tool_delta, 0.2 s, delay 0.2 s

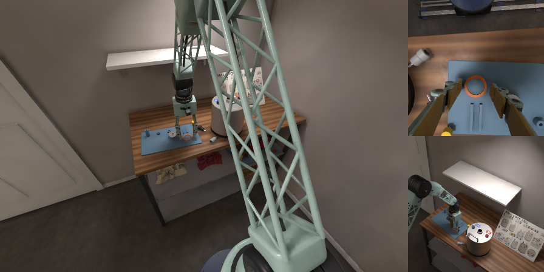R -104 617 723, 0 100 -1, -98 0 -20, 74. Camera 658, 0 66 75, 100 0 0

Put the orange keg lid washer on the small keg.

R500500506500500500500
